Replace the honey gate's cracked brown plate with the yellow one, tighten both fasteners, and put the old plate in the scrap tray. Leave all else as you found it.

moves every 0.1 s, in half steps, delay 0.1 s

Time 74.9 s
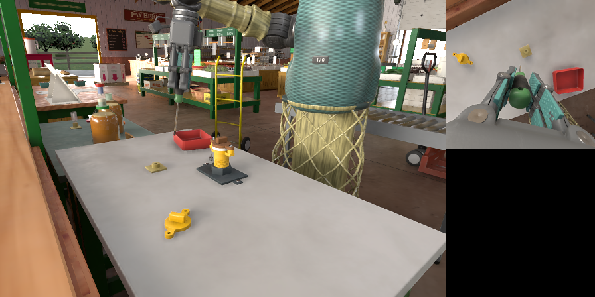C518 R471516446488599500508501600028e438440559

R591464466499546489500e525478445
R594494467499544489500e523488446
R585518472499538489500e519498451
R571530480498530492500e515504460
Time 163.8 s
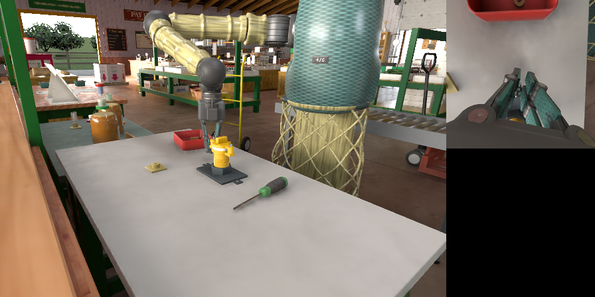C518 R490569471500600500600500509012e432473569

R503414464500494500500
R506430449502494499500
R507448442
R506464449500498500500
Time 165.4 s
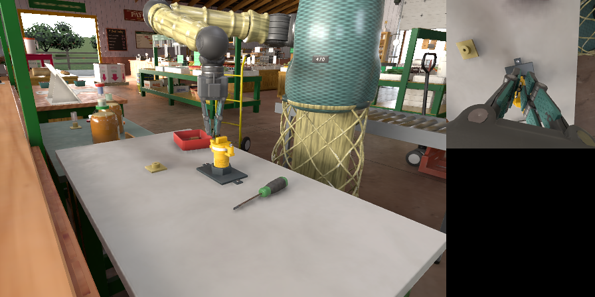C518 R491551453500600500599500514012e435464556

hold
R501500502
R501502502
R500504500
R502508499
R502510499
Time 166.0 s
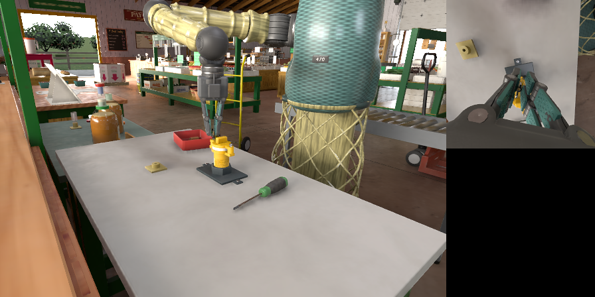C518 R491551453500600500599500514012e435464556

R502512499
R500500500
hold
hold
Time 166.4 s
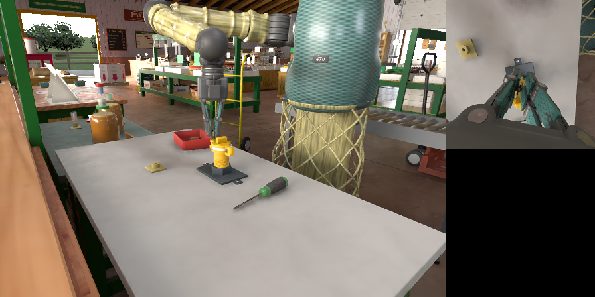C518 R491552453500600500599500514012e435464556

hold
hold
hold
R503502501
R504506500
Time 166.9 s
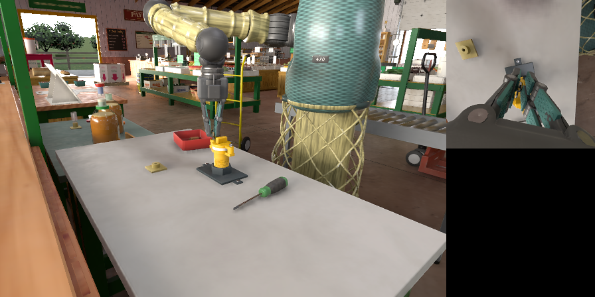C518 R491552453500600500599500514012e435464556

hold
R503504501500500500500
R501500502
R499498503
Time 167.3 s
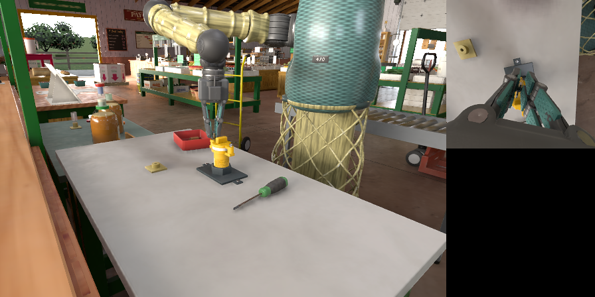C518 R492553453500600500599500514012e435464555

hold
R496498502
hold
R496498500
R497498499
hold
hold
R498498501
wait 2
R500500500500516500500
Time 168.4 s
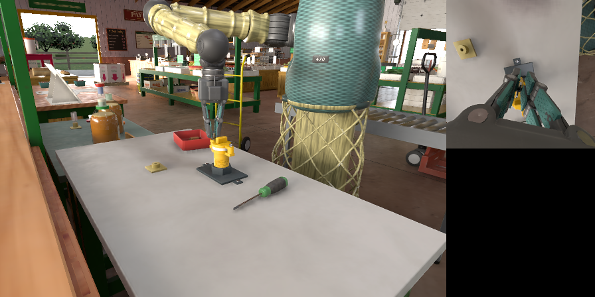C518 R492553453500600500599500514012e435464555

R503500501500532500500e500504500
R503500501500538500500
R503500501500538500500
R503500501500538500500
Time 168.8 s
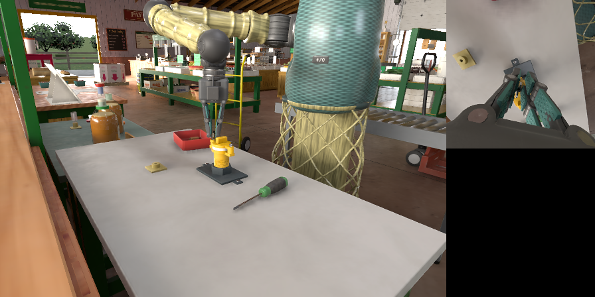C518 R492553453500600500600500493012e435465555

R502500499500536500500e497504504
R500496500499522498500
R500492500499508498500
R498490501
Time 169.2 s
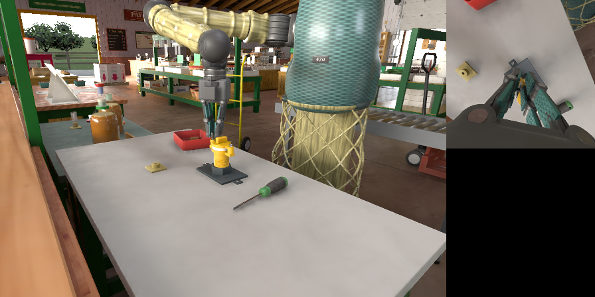C518 R493553453500600500596500473012e435465555

hold
hold
R498490501500502500510
R496488497501502502506
R495486487
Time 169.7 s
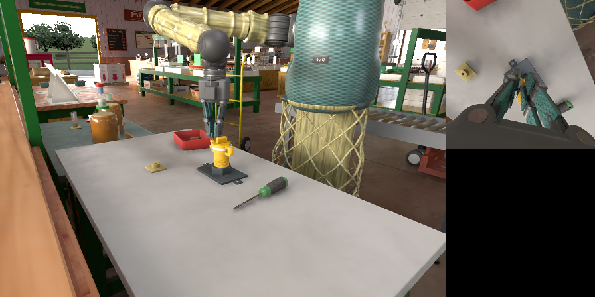C518 R493553453501600500596499473016e435465555

R495492478498500501496
R498496483
R499498494500508500500
R500498500500542500500e501504497
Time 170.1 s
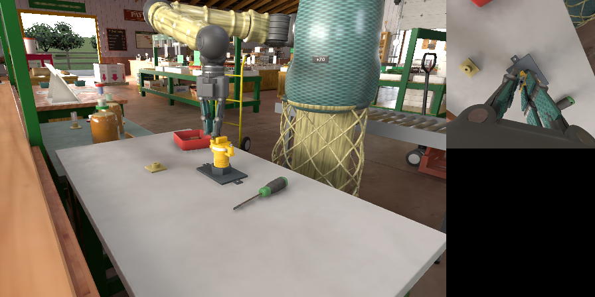C518 R492551450500600500596500472014e436463553

R500500500500580500500
R500500500500600500500e500502500
R502500499500604500500
R501500502499604498500e499502503
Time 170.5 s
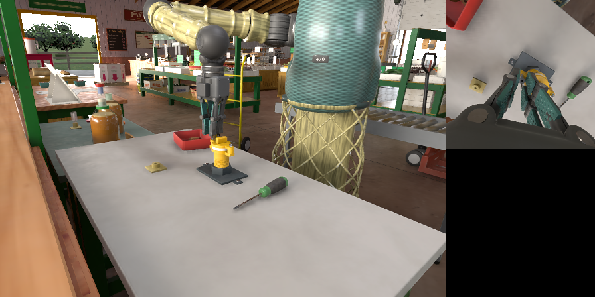C518 R492550450500600500571500429014e436463553

R501500502499602498500
R501500502500602500500e500502500
R502500499500604500500
R502500499502604499500e501502497
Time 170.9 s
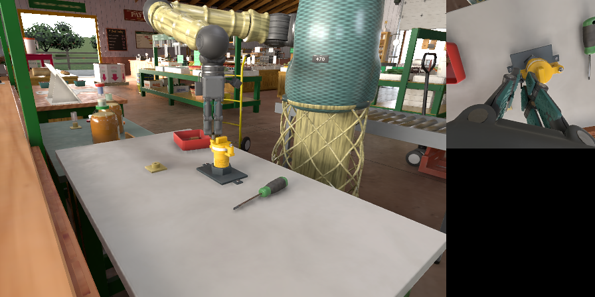C518 R492550450500600499501499400014e436463553

R500498500502604499500
R500498500500602500500e500502500
R500498500500604500500
R500500500500604500500e500500500
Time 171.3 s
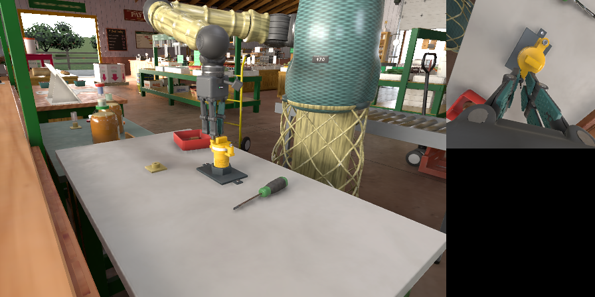C518 R492550450500600500431500427014e436463553

R499500498500602500500
R500500500500604500500e500502500
R502500499500604500500
R503500501500604500500e497502504
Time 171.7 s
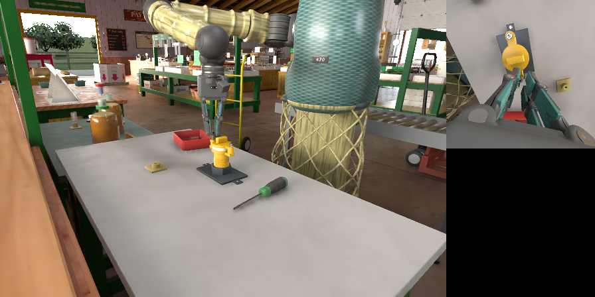C518 R492550450500600500400500496014e436463553

R500498500499602498500
R500500500499602498500e499500503
R500500500500602500500e500502500
R501500502502604499500
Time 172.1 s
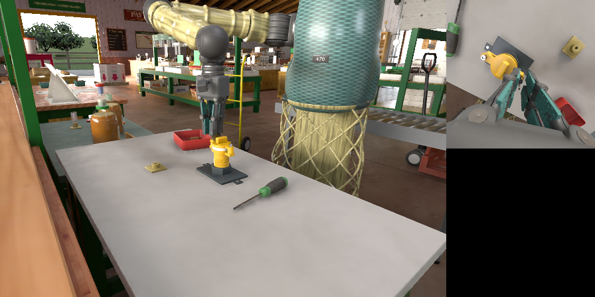C518 R492550450500600499426501567014e436463553

R502500499502604499500e501500497
R502500499500604500500
R500500500500604500500e500502500
R501500502500602500500
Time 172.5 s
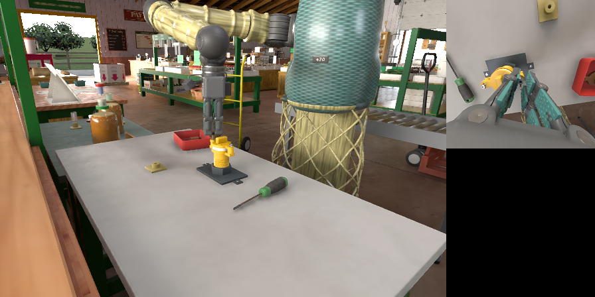C518 R492551450500600500494500600014e436462553

R500498500500592500500e500500500
R502486499500532500500
R502476499500468500500
R501480502500426500500e498496505
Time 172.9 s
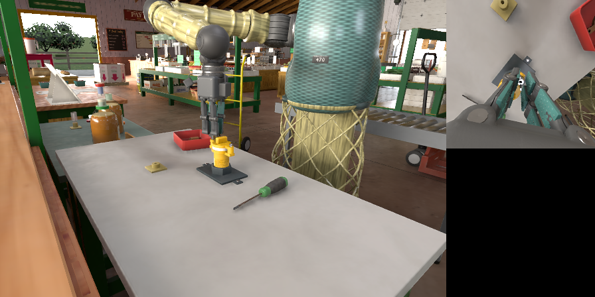C518 R492550450500600500548500588014e436462553

R500492500500406500500e497504506
R500500500500398500500e500502500
R502500499500398500500e500502500
R502498499500398500500
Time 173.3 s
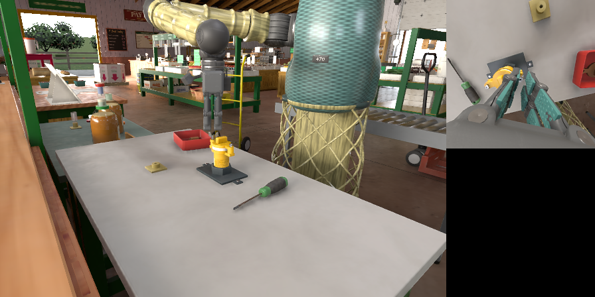C518 R492547450500600500486500599014e436461553

R502498499500400500500e501502497
R502500499498400501500e500504500
R500500500498398501500e500508500
R501500502501398502500
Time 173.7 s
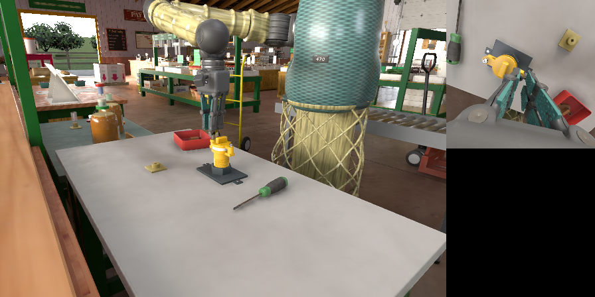C518 R492547450500600500422500562014e436462553

R501500502501398502500e501502497
R502500499500398500500
R500500500500398500500e500504500
R500498500500398500500
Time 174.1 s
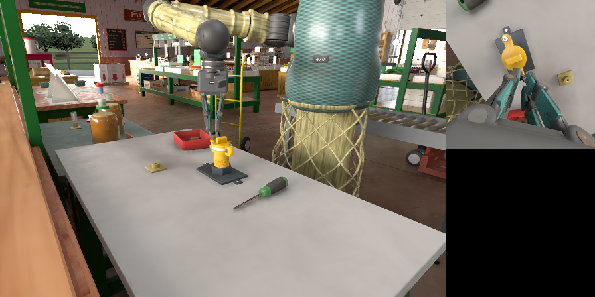C518 R492547450500600500400500491014e436462553

R501500502500400500500e500504500
R502498499498398501500
R502500499498398501500e500504500
R500498500501400502500e501506497
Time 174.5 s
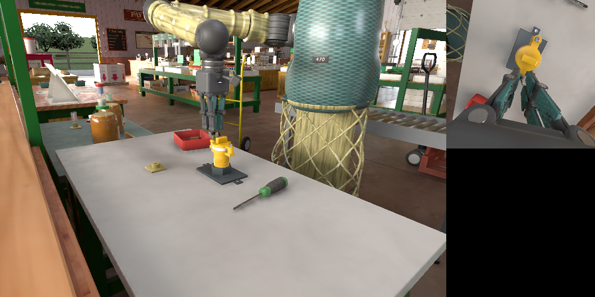C518 R492547450500600500434500424014e436462554

R500500500501398502500
R502500499500398500500e497502504
R503500501500398500500
R501500502500398500500e500504500
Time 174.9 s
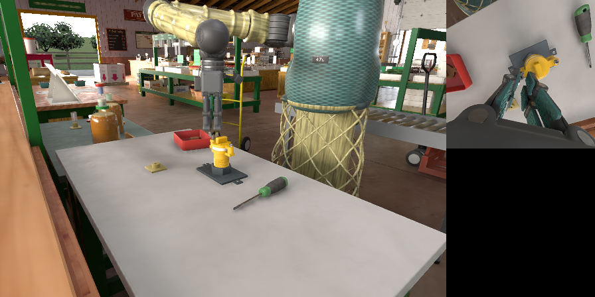C518 R492547450500600500504500400014e436463553

R500498500498398501500
R500500500498400501500e499504503
R502498499500400500500
R502500499501400502500e498506501
